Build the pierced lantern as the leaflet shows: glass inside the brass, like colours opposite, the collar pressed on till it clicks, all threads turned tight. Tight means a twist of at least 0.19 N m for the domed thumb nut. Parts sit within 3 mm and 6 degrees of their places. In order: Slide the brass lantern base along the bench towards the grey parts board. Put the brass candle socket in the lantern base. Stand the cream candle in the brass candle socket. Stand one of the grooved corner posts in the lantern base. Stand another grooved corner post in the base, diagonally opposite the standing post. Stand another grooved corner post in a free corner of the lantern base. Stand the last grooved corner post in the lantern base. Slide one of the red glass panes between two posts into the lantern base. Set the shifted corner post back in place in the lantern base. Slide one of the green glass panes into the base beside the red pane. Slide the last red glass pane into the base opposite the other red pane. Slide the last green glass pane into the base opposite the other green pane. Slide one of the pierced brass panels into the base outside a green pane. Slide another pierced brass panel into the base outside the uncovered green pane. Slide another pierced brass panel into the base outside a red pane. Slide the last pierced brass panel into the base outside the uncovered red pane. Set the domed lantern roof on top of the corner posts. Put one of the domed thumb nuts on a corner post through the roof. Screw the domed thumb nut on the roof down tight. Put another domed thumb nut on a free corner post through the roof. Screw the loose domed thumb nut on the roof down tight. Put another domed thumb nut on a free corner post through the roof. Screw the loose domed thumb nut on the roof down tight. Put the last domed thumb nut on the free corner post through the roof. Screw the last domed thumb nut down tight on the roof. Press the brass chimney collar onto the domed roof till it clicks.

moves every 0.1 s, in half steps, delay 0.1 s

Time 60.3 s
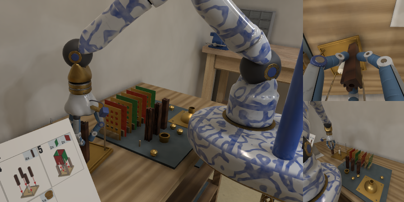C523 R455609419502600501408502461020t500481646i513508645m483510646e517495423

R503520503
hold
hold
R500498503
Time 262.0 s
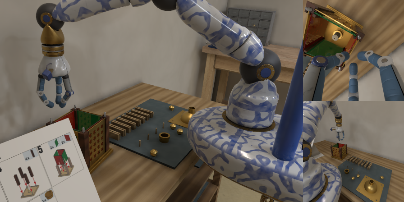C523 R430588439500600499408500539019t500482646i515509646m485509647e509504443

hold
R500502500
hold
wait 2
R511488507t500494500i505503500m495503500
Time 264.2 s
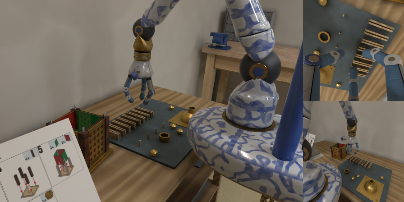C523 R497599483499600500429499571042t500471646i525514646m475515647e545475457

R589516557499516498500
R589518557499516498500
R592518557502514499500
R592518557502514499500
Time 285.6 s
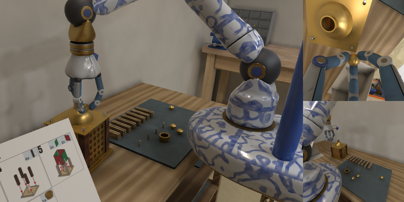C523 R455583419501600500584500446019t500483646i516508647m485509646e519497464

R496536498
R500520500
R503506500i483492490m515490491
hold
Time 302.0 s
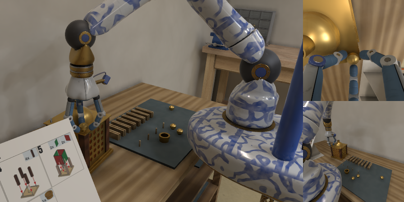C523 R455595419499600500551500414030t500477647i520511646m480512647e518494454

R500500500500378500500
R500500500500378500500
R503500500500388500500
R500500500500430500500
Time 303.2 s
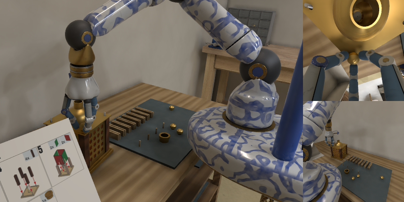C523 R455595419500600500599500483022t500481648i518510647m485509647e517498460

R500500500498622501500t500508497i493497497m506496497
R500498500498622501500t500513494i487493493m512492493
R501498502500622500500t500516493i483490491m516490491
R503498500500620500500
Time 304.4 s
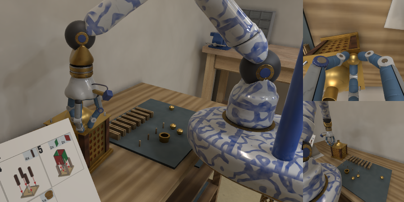C523 R455595419500600500404499472019t500483647i515510646m485509646e521489439

R502498499500622500500
R502498499500622500500
R502498499500620500500
R502498499501620502500
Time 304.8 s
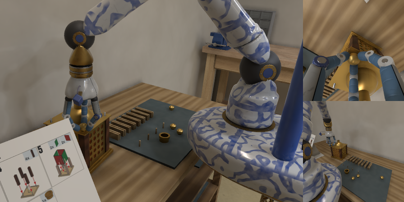C523 R455595419500600500418500558019t500483647i515509646m486509646e522489432

R500498500501622502500
R500496500500622503500
R500496500498622501500
R500498500500620500500
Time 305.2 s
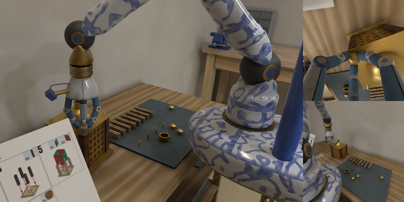C523 R455595419500600500494500600019t500483647i516509646m486509646e523489426

R500498500500620500500
R500496500501622502500
R498496501501622502500
R498496501500622500500
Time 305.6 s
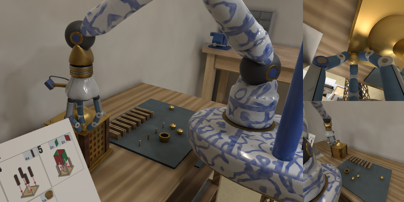C523 R455595419500600499574501567019t500483647i516509646m486509646e524490418

R500498500500612500500
R500496500500572500500
hold
Rt500511494i487490492m513491492
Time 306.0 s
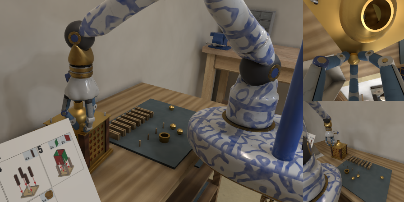C523 R455595419500600499600500508019t500483647i516509646m486509646e525491414

Rt500509496i490491494m511492494
hold
Rt500510496
R500496503500494500500t500505498i494496497m506496497
R500498503500480500500t500500499i499500500m501500500
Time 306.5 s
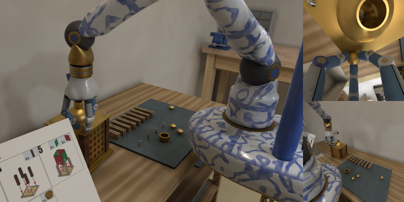C523 R455595419500600499600500510020t500482647i516509646m485509647e525491415

R498498501500452500500t500499500i501500500m500501500
R500498500500414500500t500499500i502500500m500501500
R501498502500388500500t500498500i502501500m499501499
R501500502500378500500t500497500i503501500m499501499
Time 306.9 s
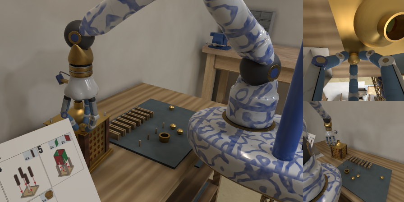C523 R455595419500600499585501552024t500481647i518510647m483510647e524491417

R502500499500378500500t500497500m498502499
R502500499500380500500i501500500
R500500500500380500500
R500500500500378500500
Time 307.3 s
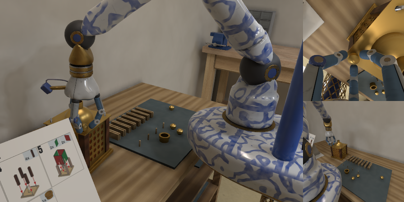C523 R455595419500600500502500600029t500477647i520511647m481512646e523489426

R500500500500378500500
R501500502500378500500m499499501
R500500500500380500500
R502498499502380499500m500499500
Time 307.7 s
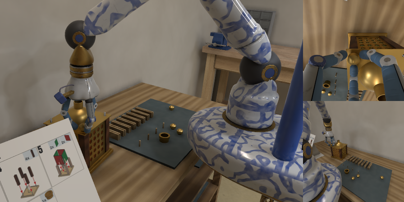C523 R455595419499600500423500564030t500477647i520511647m480512647e522489432

R502498499502378499500
R500500500499378498500
R500500500499380498500i500501500
R500500500500380500500
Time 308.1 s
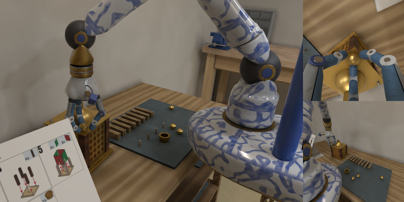C523 R455595419500600500402499479029t500477647i520511647m481511647e521489439

R500500500500378500500
R500500500502378499500
R500500500502380499500
R502500499500380500500
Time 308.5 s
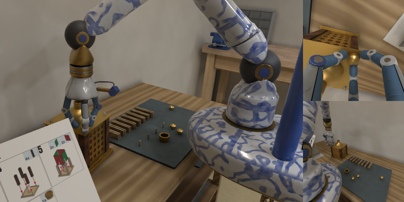C523 R455595419500600500455500411029t500477647i520512647m481511647e520491445

R501500502500380500500
R501500502500378500500
R500500500502378499500
R500500500502378499500
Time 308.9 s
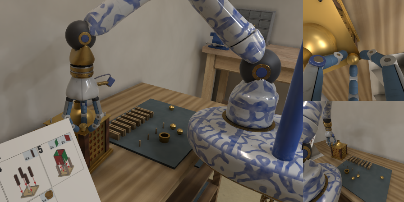C523 R455595419499600500542500409029t500477647i520512647m481511647e519493452

R500500500500380500500
R500500500500380500500
R500500500500378500500
R500498500500378500500
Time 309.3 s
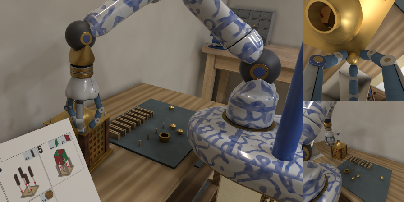C523 R455595419499600500597501476029t500477647i520512647m481511647e517497459

R500500500500406500500
R502500499500454500500
hold
hold
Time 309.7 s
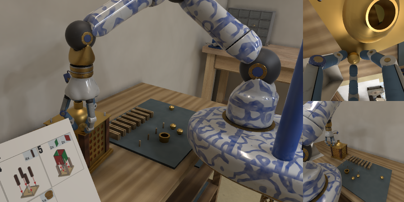C523 R455595419499600500598501519029t500477647i520512647m481511647e516499463

hold
R500500500500514500500t500506500i495497500m504498500
R500500500500534500500
R500498500500568500500t500506500i495497500m504498500
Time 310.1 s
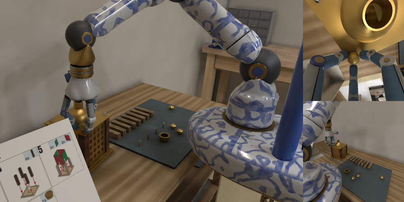C523 R455595419499600500600501507023t500481647i518510647m483510647e516499462

R500500500500602500500t500501499i499499499m505497500
R501500502500618500500t500503499i497499499m501499500
R501500502500620500500t500508497i491495496m506496497
R501498502500620500500t500514494i485492493m512493493
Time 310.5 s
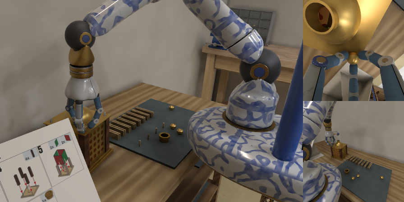C523 R455595419500600500574500433021t500481648i516509647m485509647e518495455

R500498500500622500500t500517492i483490490m516490489
R502498499498622501500i484491491m516490490
R502498499498622501500
R502498499500622500500t500515493
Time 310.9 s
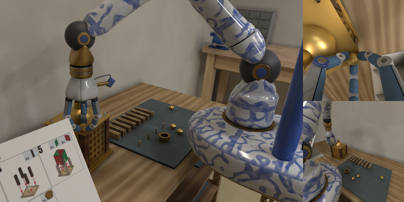C523 R455595419499600499494499400019t500482647i515509646m486509646e519492448

R502498499500622500500m515489490
R502496499500620500500
R502498499500620500500
R500498500500622500500
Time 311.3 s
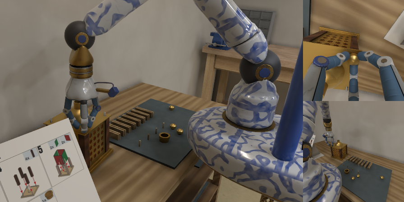C523 R455596419500600500419500442019t500483647i515509646m485509646e521490441

R500496500498622501500
R502496499500622503500
R502498499501622502500
R500498500500620500500
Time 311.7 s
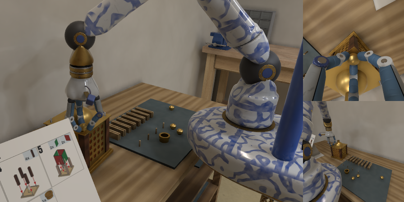C523 R455596419500600500404500528019t500483647i514509646m485509646e522489434

R500496500500620500500
R500496500500622500500
R500496500501622502500
R500496500501622502500
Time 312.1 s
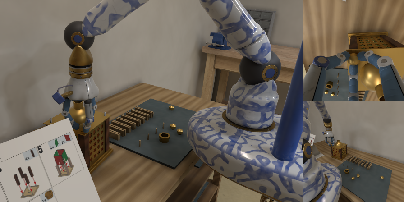C523 R455596419500600500461500592019t500483647i515509646m485509646e523489428

R500496500501622502500
R500496500500620500500
R500496500500620500500i486490492m516488490
R500496500501622502500
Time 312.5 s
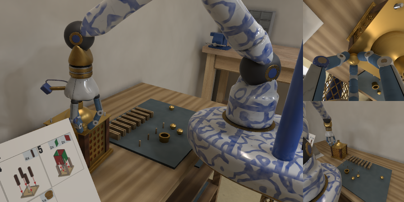C523 R455596419500600499548500588019t500483647i515509646m485509646e523490421

R500496500501614502500
R500496500501570502500
R500496500500526500500
hold
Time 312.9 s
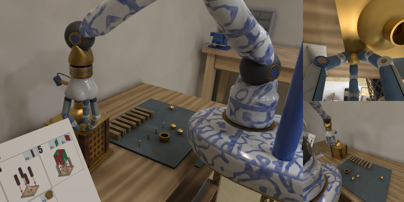C523 R455596419500600500587500550019t500483647i515509647m485509646e524491417

hold
hold
R500496500500486500500t500511495i489492494m512490493
R500496500500468500500t500504498i496497498m504497498
R500496500500432500500t500499500i501500500m500501500
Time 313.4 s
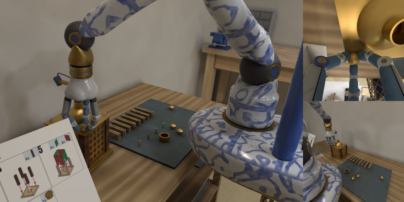C523 R455596419500600500585500553019t500483647i515509647m485509646e524491417

R500498500500398500500t500499500m499501500
R501498502500382500500t500498500i502500500
R501498502500378500500t500498499i502500499m499501499
R500500500500378500500t500496499i503501499m498502499
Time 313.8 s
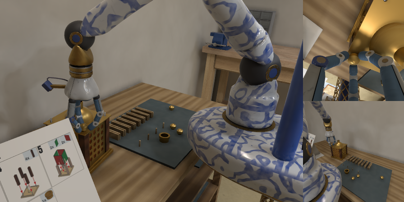C523 R455595419499600500524500597024t500480647i517511647m483510647e524489424

R500500500502378499500t500497500i503501500
R502500499502380499500
R503500500499380498500
R501500502499380498500
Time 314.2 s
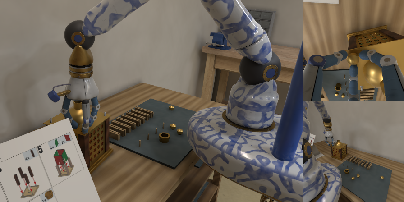C523 R455595419499600500439499579030t500477647i520511647m481512646e523489430

R500500500500378500500
R500500500500378500500
R500500500502378499500
R500500500502380499500
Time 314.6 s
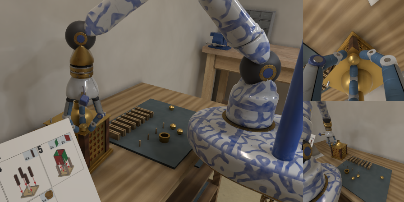C523 R455595419499600500400499501030t500477647i520511647m481512646e522489437

R500500500499380498500
R500498500499378498500
R500498500500378500500
R502500499500380500500
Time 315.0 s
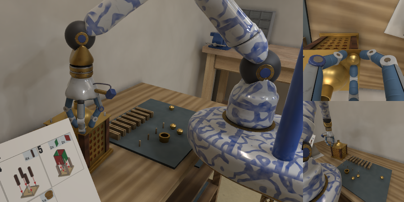C523 R455595419500600499428499430030t500477647i520511647m481512646e521490442

R502500499502380499500
R500500500502378499500
R500500500500378500500
R501500502500380500500
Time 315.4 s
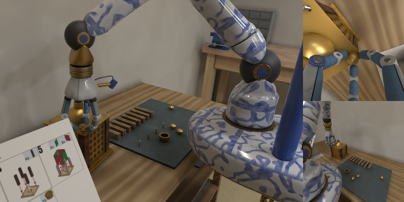C523 R455595419500600500521500402030t500477647i520511647m481512646e519493451

R501500502500380500500
R500500500500380500500
R500500500500378500500
R500500500500378500500e490524539
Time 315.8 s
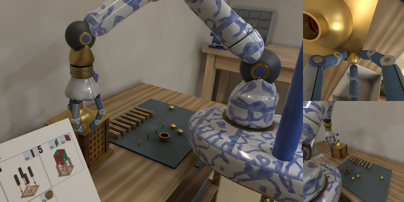C523 R455595419500600500584500445030t500477647i520511647m481512646e518495456

R500500500500388500500
R500500500500430500500
R502500499500472500500
hold
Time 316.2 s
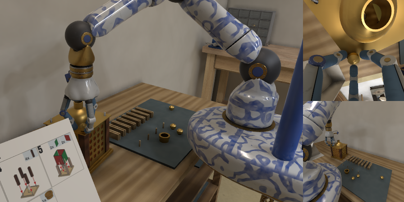C523 R455595419500600499598501518030t500477647i520511647m481512646e516500463

hold
hold
hold
R500500500500514500500t500506500i496497500m503498501
R501500502500534500500
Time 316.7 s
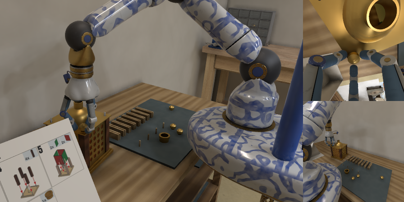C523 R455595419500600499598501518030t500477647i520511647m481512646e516499462

R500498500500570500500t500506500i495497500m504497500
R500498500500602500500t500501499i499500499m505497499
R500500500500618500500m505497500
R501500502500620500500m502499500
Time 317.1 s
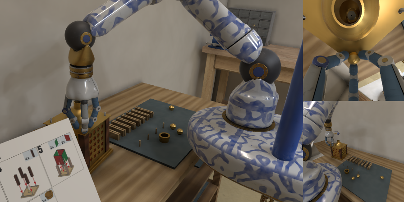C523 R455595419500600500592500461023t500480648i518510647m485509647e517496457

R501498502500622500500t500511496i490494496m508495496
R501498502500622500500t500518492i481490490m516489489
R500498500500620500500t500522489i476487486m522485484
R500498500500622500500m522485484
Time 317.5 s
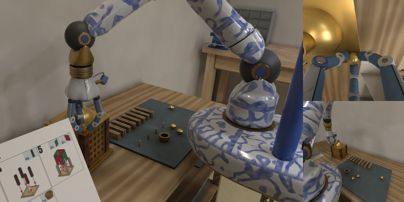C523 R455596419500600500528500404019t500482647i515509646m486509647e519492450

R502498499500622500500i479486486
R503498500500620500500
R501496502500620500500
R502496499500618500500
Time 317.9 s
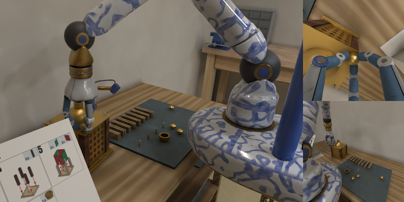C523 R455596419500600500442500418018t500482647i514509646m486509647e520490443

R502496499501604502500
R502496499501586502500
R502496499498576501500
R503496500498576501500t500520490m522484483
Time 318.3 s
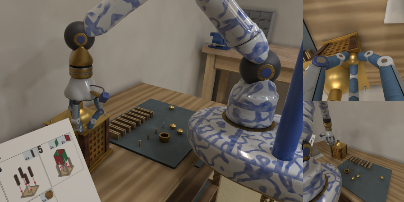C523 R455596419500600500403500477018t500482647i514509646m486509647e521489438

R502496499500576500500
R502496499500574500500
R502496499500574500500
R502496499500576500500
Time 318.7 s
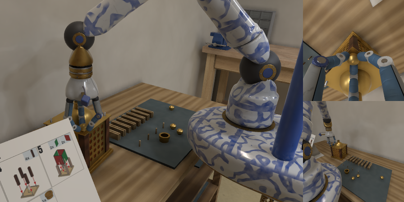C523 R455596419500600500405500532018t500483647i514509646m486509646e522489433

R502496499500576500500
R502496499501576502500
R502496499501574502500
R502496499500574500500
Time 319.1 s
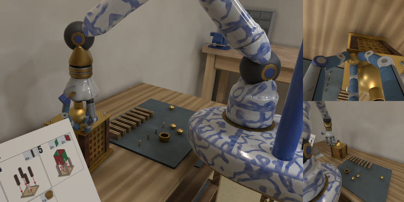C523 R455596419500600500437500578018t500483647i514509646m486509646e522489429

R502496499500576500500
R502496499501576502500
R502496499501576502500
R500496500498576501500i478486486m521482484
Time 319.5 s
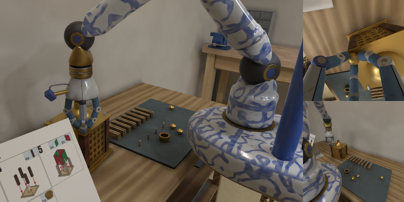C523 R455596419500600500488500599018t500483647i515508646m486510646e523489425

R499496498498576501500
R499496498500576500500
R499496498502576499500
R500496497500572500500i476490486m519478484
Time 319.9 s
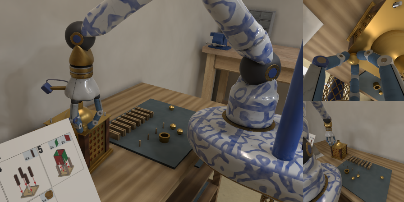C523 R455596419500600499543501591018t500483647i516506646m488513646e523490421

R502496499501554502500i476492486m517475483
R502496499501536502500t500519491i476494487m515474484
R499496498500528500500
R500500500500490500500i475496487m515473484
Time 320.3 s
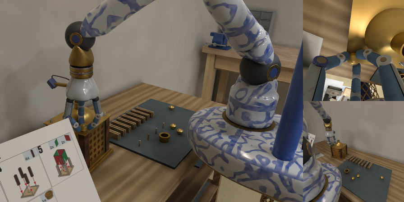C523 R455596419499600500572501569018t500483647i517504646m490514646e524490418

hold
Ri474497486m516474483
hold
hold
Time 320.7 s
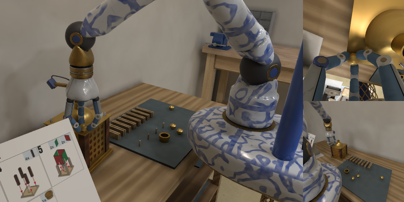C523 R455596419499600500567501574018t500483647i516505646m486510646e524490419

R500498500500518500500
R500496500500534500500i474497486
R502496499500540500500
R500496500500540500500
